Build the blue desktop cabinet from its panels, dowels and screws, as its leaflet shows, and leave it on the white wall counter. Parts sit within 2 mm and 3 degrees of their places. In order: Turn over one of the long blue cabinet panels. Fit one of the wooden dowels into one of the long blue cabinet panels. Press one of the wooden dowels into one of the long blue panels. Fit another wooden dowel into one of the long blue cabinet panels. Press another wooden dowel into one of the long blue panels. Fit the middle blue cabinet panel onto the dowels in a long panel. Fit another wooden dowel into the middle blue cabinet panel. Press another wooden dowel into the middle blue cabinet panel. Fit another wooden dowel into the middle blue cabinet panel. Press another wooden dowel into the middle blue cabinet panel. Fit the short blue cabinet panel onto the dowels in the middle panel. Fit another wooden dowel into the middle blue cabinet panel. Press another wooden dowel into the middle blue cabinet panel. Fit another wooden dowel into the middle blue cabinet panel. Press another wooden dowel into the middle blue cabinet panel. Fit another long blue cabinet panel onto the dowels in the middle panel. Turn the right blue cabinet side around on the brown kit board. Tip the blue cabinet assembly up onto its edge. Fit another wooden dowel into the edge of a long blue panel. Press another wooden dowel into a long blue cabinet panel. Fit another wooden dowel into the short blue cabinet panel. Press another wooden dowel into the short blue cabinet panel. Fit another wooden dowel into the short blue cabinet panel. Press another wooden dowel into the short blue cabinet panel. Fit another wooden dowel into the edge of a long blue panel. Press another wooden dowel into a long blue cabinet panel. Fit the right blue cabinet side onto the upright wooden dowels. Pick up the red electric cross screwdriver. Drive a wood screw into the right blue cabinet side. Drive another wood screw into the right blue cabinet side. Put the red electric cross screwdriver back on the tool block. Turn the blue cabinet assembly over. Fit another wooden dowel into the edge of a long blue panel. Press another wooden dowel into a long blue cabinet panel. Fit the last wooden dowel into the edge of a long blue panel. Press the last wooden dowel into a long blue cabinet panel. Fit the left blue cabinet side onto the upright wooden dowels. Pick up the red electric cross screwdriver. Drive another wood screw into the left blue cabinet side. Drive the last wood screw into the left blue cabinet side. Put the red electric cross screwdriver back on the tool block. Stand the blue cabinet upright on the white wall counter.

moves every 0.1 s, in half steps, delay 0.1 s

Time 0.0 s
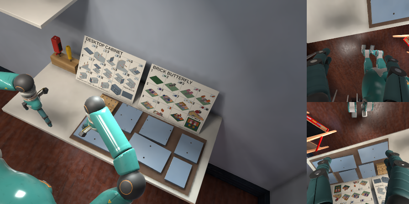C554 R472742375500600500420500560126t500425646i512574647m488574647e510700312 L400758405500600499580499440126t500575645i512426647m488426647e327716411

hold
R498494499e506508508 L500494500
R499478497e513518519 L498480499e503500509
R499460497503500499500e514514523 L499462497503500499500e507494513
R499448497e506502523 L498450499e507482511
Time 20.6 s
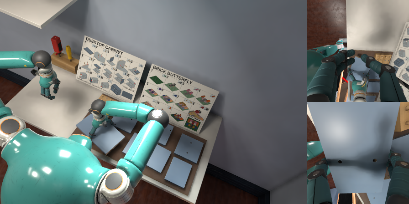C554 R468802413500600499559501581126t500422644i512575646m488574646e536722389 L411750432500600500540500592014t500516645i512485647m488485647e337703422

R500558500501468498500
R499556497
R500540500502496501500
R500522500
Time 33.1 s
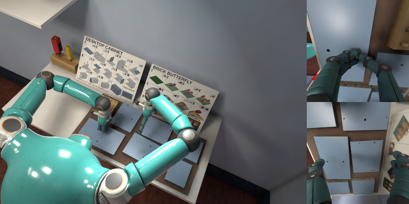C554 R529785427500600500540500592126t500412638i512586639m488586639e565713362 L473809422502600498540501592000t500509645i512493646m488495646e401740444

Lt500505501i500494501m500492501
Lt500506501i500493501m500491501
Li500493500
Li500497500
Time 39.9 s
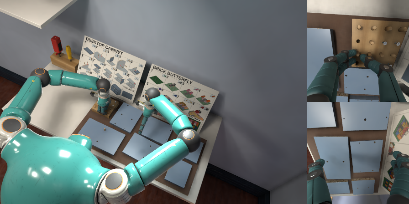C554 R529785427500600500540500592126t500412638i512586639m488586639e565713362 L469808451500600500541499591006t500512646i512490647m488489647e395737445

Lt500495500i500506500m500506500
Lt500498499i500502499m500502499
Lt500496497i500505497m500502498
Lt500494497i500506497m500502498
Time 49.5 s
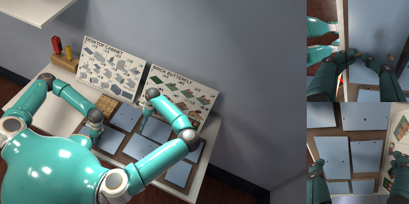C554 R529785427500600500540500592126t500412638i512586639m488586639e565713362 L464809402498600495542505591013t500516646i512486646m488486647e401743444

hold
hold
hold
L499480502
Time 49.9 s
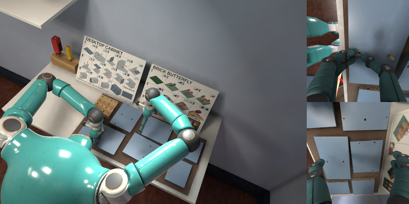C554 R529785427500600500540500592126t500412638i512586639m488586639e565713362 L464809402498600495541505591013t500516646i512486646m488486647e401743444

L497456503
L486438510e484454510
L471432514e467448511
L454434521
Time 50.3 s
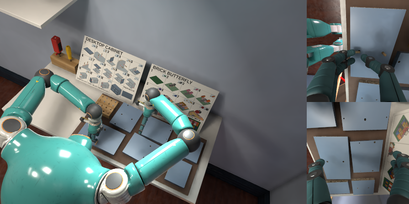C554 R529786427500600500540500592126t500412638i512586639m488586639e565713362 L462799404498600495541505591013t500516646i512486646m488486647e400737445

L442442524
L439446527
L439446527
L437446527
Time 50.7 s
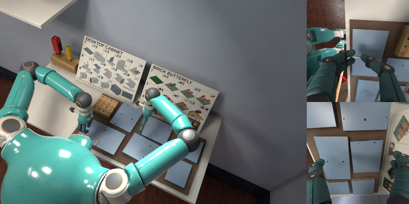C554 R529785427500600500540500592126t500412638i512586639m488586639e565713362 L450786409498600495541505591013t500516646i512486646m488486647e386728446

L437446527
L437446527
L440448525
L450456520
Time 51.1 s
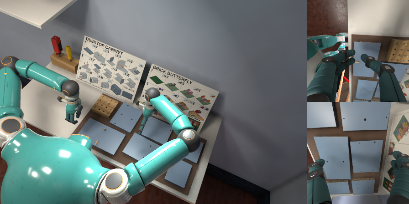C554 R529785427500600500540500592126t500412638i512586639m488586639e565713362 L436774415498600495541505591013t500516646i512486646m488486647e368719443

L459466517
L471476512
L481482509499500502500
hold
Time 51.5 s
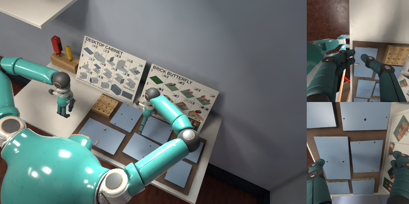C554 R529785427500600500540500592126t500412638i512586639m488586639e565713362 L428768418498600495541506591013t500516646i512486646m488486647e357714438

L497496501
L500500500
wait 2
Rt500502501i500498501m500498501
Rt500506504i500494504m500494504
Rt500510506i500490506m500491506
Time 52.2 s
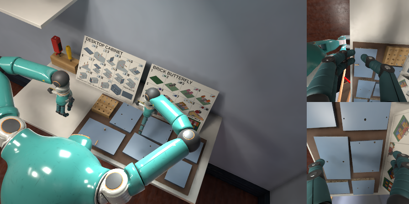C554 R529785427500600500540500592126t500413638i512585640m488585640e565713362 L427767419497600495541506591013t500516646i512486646m488486647e356713437

Rt500510506i500490506m500490506
Rt500507504
Ri500496502
Rt500502501m500498501
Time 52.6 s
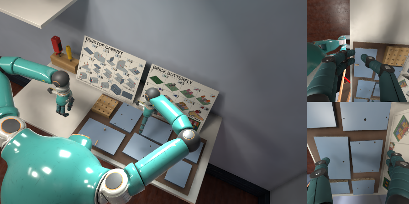C554 R529785427500600500540500592126t500423644i512576646m488576645e565713362 L427767419497600495541506591013t500516646i512486646m488486647e356713437

hold
Rt500505500i500495500m500495500
Rt500512500i500487500m500487500
Rt500512500i500487500m500488500
Rt500510500i500488500m500488500
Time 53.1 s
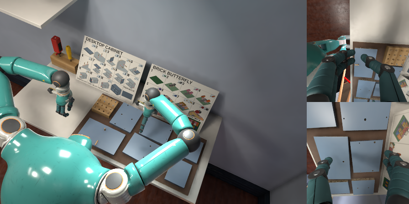C554 R529785427500600500540500592121t500430646i512568647m488568647e565713362 L427767419497600495541506591013t500516646i512486646m488486647e356713437

Rt500507500i500488500m500488500
Rt500505500i500488500m500488500
Rt500505500i500488500m500488500
Rt500506500i500488496m500488496
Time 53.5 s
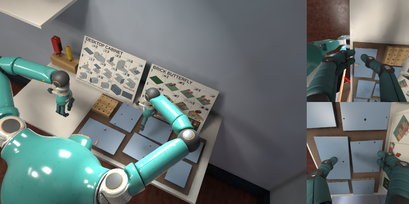C554 R529785427500600500540500592094t500442646i512553647m488553647e565713362 L428767419497600495541506591013t500516646i512486646m488486647e356713437

Rt500508500i500488491m500488492
Rt500509500i500487485m500487485
Rt500509498i500489488m500488488
Rt500509494i500489493m500489492
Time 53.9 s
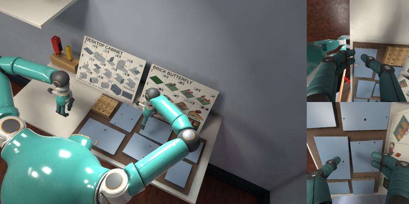C554 R529785427500600500540500592069t500450646i512536638m488536638e565713362 L427767419497600495541506591013t500516646i512486646m488486647e356713437

Rt500509490i500490497m500490497
Rt500510487i500489499m500489499
Rt500512489i500495500m500495500
Rt500510493i500495500m500495500
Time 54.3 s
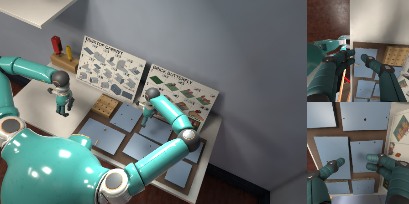C554 R529785427500600500540500592044t500463636i512524631m488523631e565713362 L427767419497600495541506591013t500516646i512486646m488486647e356713437

Rt500508497i500496500m500496500
Rt500506500
Rt500506500
Rt500506500
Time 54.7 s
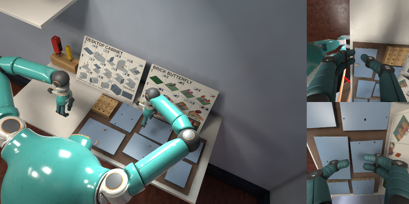C554 R529785427500600500540500592027t500474629i512518631m488518631e565713362 L427767419497600495541506591013t500516646i512486646m488486647e356713437

Rt500505500
Rt500500499
Rt500501499i500498499m500498499
Rt500502500i500499500m500499500
Rt500502500
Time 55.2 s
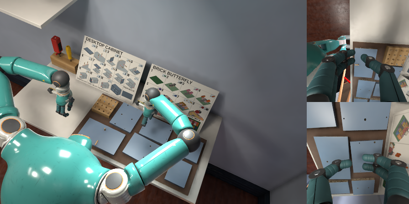C554 R529785427500600500540500592020t500479629i512516630m488516630e565713362 L427767419497600495541506591013t500516646i512486646m488486647e356713437

Rt500504499i500498499m500498499
Rt500501500i500501500m500501500
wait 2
R485504495500492500500
R466508489500484500500
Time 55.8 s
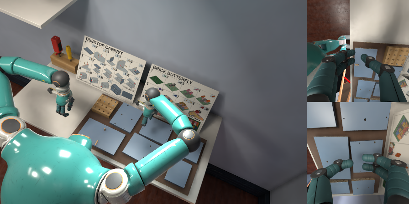C554 R529785426500600500539500592018t500482629i512517630m488517630e565713362 L428767419497600495541506591013t500516646i512486646m488486647e356713437

R449512482500476500500
R439514479500470500500
R434516477500468500500
R432516477500468500500e480500525
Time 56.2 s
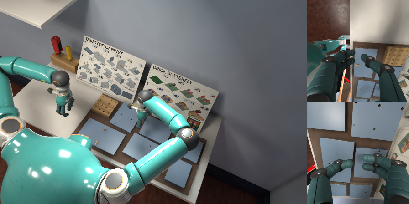C554 R519788423500600500524500597018t500482629i512517630m488517630e563714364 L427767419497600495541506591013t500516646i512486646m488486647e356713437

R432516477500468500500
R432514477500468500500
R434516477500468500500
R434516477500468500500
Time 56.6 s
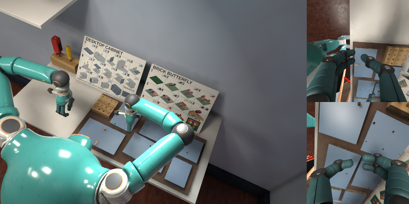C554 R504791418500600500499500600018t500482629i512517630m488517630e559714370 L427767419497600495541506591013t500516646i512486646m488486647e356713437

R434516477500468500500
R434516477500468500500
R434514477499468502500
R434516477499468502500
